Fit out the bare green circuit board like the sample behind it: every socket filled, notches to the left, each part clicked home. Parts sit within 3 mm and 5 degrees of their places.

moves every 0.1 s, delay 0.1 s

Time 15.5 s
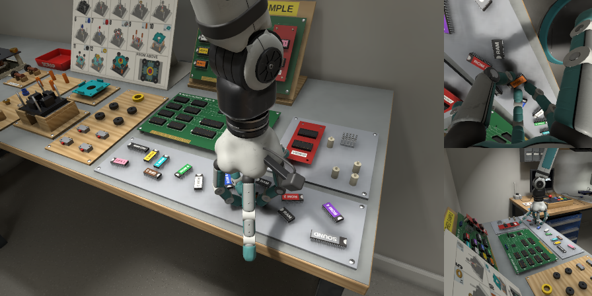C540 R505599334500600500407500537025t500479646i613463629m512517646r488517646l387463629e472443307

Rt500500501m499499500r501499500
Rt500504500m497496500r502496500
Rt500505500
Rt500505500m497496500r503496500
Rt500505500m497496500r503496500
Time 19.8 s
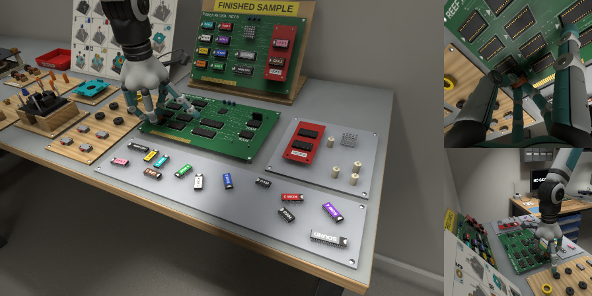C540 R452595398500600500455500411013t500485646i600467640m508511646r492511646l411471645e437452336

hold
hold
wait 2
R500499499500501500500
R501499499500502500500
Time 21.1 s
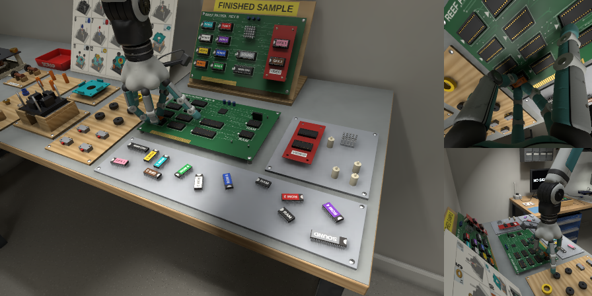C540 R452595398500600500453500412013t500485646i600467640m508511646r492511646l411471645e437453336

Rt500499500m500501500r500501500
Rm501501500r499501500
Rt500499499m501502500r499501500
R500500499r498502500
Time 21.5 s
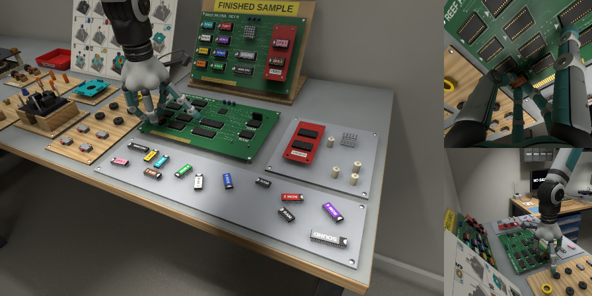C540 R452596398500600500453500412015t500482647i600467640m509512646r492512646l411471645e437453336

Rt500498499m502503500r497503500
Rm503503501r497503501
Rt500499500r498503501
Ri506498495l489496494
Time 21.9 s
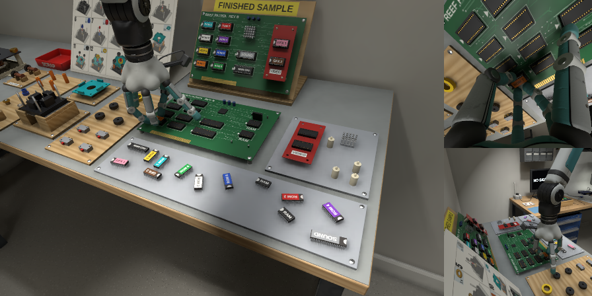C540 R452596398500600500453500412021t500481646i600467640m511514646r489514646l411471645e437453337

R500497499i509497493l487496492
R500495499i507498495m500501500l487496492
R500494498l488496492
R500492498i504499496l491497494
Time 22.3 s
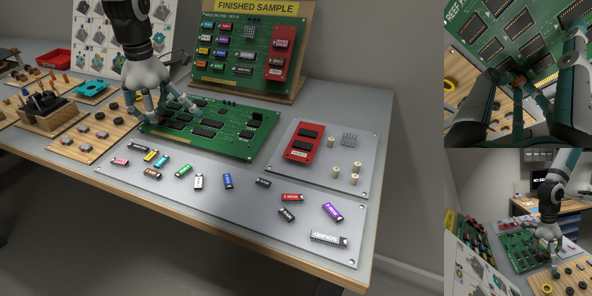C540 R452595398500600500453500412022t500481646i607465635m511515646r489515646l396466636e437452336

R500493499i506498495l492498494
Rl496499496
R500498499l497499497
hold
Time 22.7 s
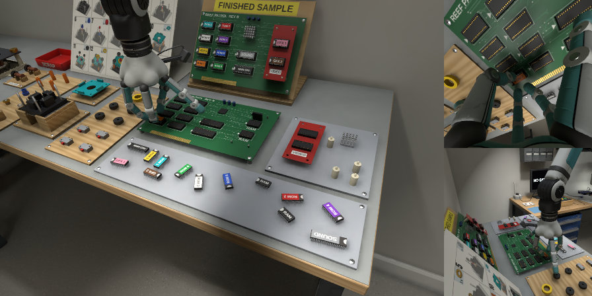C540 R452593398500600500453500412022t500481646i612464630m511515646r489515646l390464631e437451335

Rl496499496
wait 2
R501499501t500503500m498498500r502497500l498499498
R503499504t500505500m497496500r503496500
R503499505
R503500504t500502499i499500501m499498499r501498499l499500499
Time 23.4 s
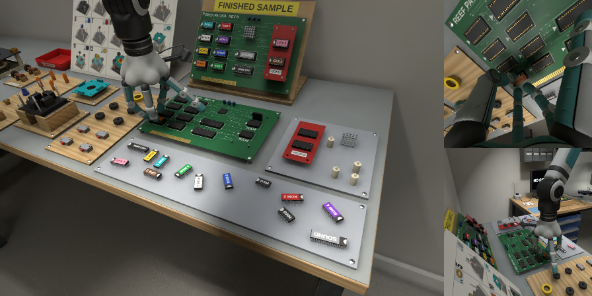C540 R453593400500600500453500412016t500484647i612464630m509513647r491513647l389464631e437452336

R502500502t500501500i501500499m499499500r501499500l498499498
R501500501t500502499i499500500m499499499r501499499l499500499
R500502499i498501501l500500499
R500504499t500500501i502499498m500499500r500500501l498500498
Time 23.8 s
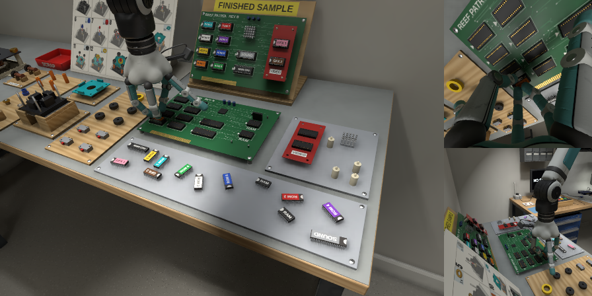C540 R454593401500600500453500412012t500486646i610464632m508511646r492511646l389464631e438453337

R500506499t500501500i503499497m500499500r500499500l498499498
R501509499i502499498l498499498
R501512500t500499500i504499496m500501501r499501501l496499496
R502514501t500499501i504499496
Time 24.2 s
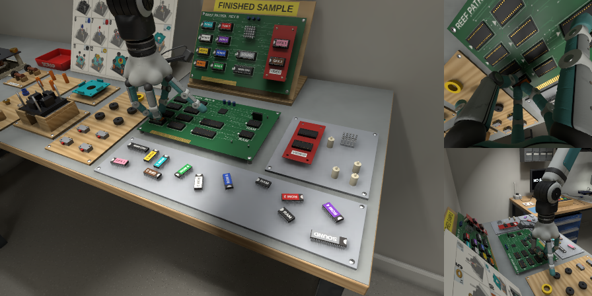C540 R453595401499600500453499412009t500487646i609465633m508510645r492510645l391464632e438454337

R502514501i504499496m500501502
Ri503499497l498499498
hold
Ri502499498
Rr500502503l496499496
Ri504499496m500501503
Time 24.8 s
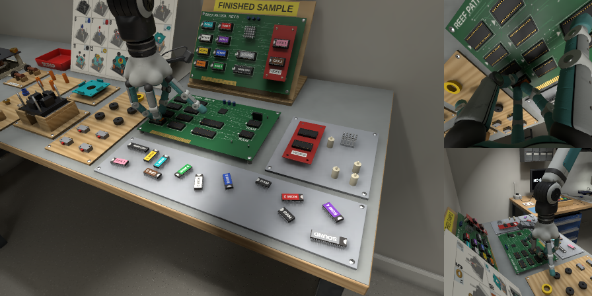C540 R454594401499600499453499412010t500486647i609464632m508510645r492510645l390465632e438455338

hold
R502514501501500499500m500502503r499503504
Ri502499498m500502503
R502515500m501502503r499503503
R502514500t500499500m501504503r498505503
R502505500t500495500i504499496m504507503r495508503
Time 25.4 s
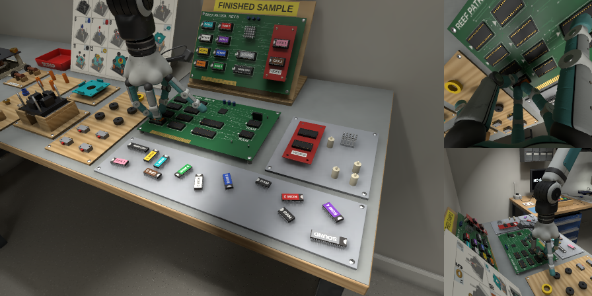C540 R454594401500600499453499412011t500486647i609464632m508511646r492511646l390465632e438455338

R502492498501501500500t500493500m506510503r493511503
R506476489501507500500m508510502r492511502
R512463477501514499500m504504500r496505500
R520472460501524499500m501499498r500499498
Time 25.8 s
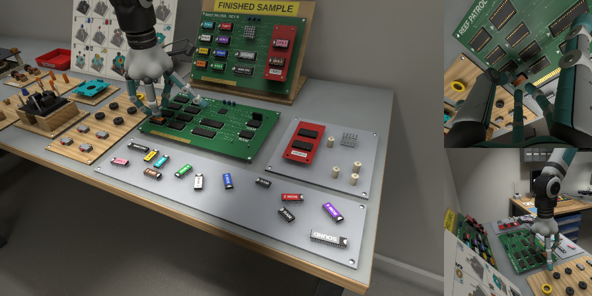C540 R457586397500600500444500417031t500479647i610465632m514520649r486521649l390465632e438446332

R526488449500533500500m499497498r502496498
R530498445500537501500
R530500445500537500500
R528500446499535500500
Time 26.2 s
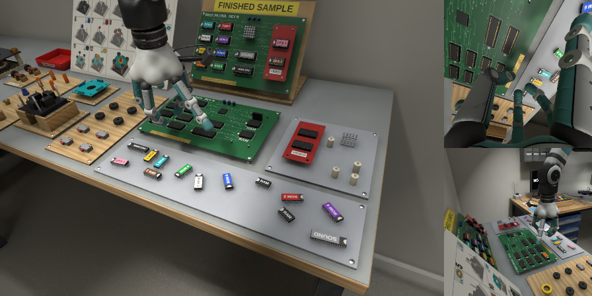C540 R468583374500600501410500457027t500479647i610465632m513517647r487517647l390465632e445436320

R526499449499533500500
R523500456500527499500
R520501463500519499500
R515503472499511500500
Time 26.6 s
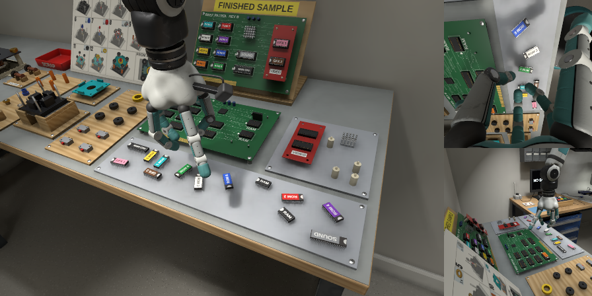C540 R478583354500600501400500496026t500479647i610465632m513517647r488517647l390465632e450432312

R510504481499505500500
R505502490
R501500496
hold
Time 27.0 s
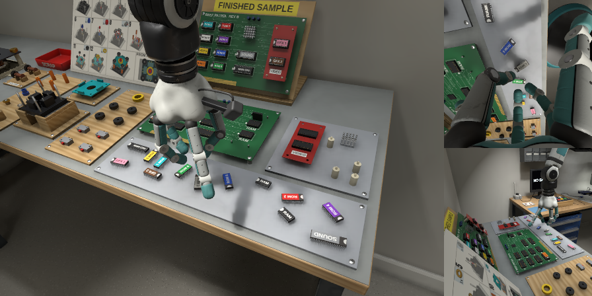C540 R480584349500600500400500501026t500479647i610465632m513517647r488517647l390465632e453432310

hold
hold
R500507496
R500516493
R501525491
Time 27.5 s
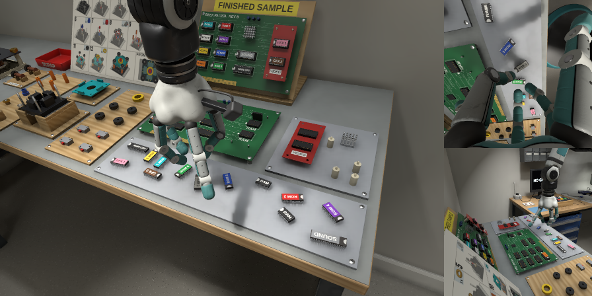C540 R480587349500600500400500501026t500479647i610465632m513517647r488517647l390465632e454434312

R501529491
R500524494
R500516497
R500507498
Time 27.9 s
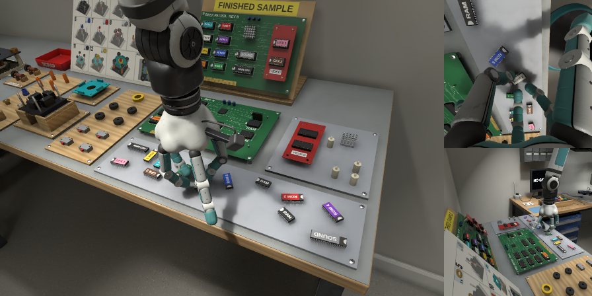C540 R481598346500600500400500501026t500479647i610465632m513517647r488517647l390465632e459441317

hold
R500500499
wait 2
Rt500504500i503499497m498497500r502497500l497499497
Rt500505500m497496500r503496500
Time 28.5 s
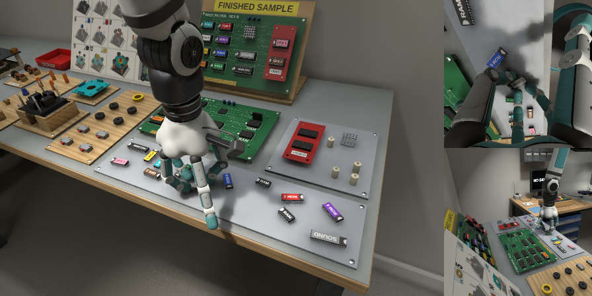C540 R480599346500600500400500501026t500479647i610465632m513517647r488517647l390465632e459441317

Rt500505500m497496500r503496500
Rt500505500m497496500r503496500
Rt500501500m497496500r503496500
Rt500502499m499498499r501498499
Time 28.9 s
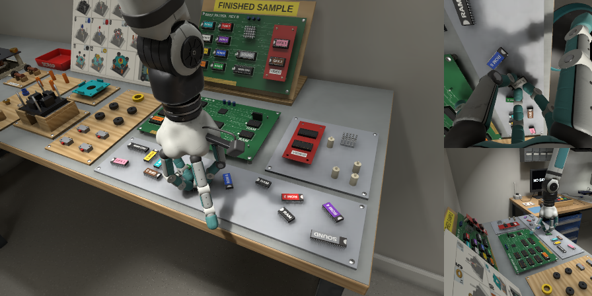C540 R481599346500600500400500501017t500484647i610465632m510514647r490514647l390465632e459441317

Rt500506496i501499499m497496497r502496497l499499499
Rt500510495i498501502m496495496r504495496l503501502
R500494499t500509495i495502504m496494496r504494496l506502505
R500483499t500509495i493502506l506502505
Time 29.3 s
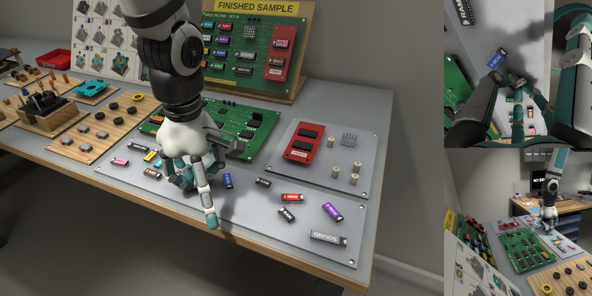C540 R481598346500600500400500501014t500486646i608465634m509513646r492513646l393465634e459440316

R497473507500496500500i493502505r504493496l506502505
R492469522500489500500t500508496i494502505l506502505
R487476538500481500500
R483488551500475500500i495502503r503493496
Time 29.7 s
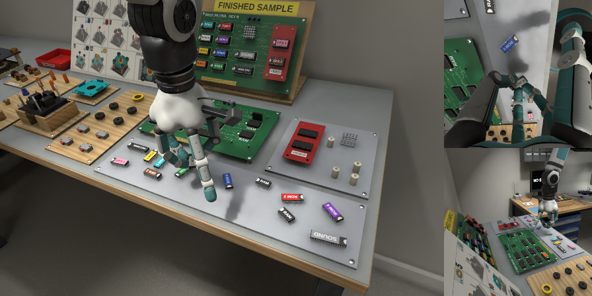C540 R478587356501600500401501485013t500486646i601467639m508512646r492512646l399467639e451434315

R481497557500473501500i498501501
R481500558500472501500i498500501
R481499558501472500500i496501502m497494497
R480499558501472500500
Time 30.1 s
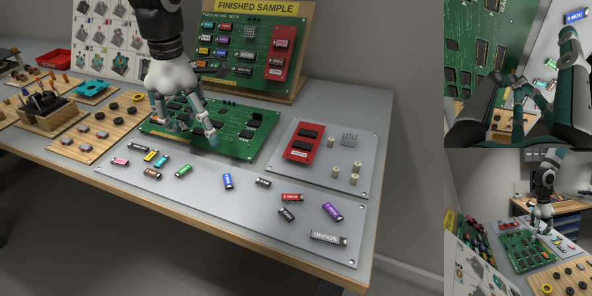C540 R470586382500600499416500446013t500485646i597469642m508512646r492512646l401468641e446442326

R480499557501472500500
R482499556501473500500i497501502m498494497
R484502550501476501500
R486507541501480501500
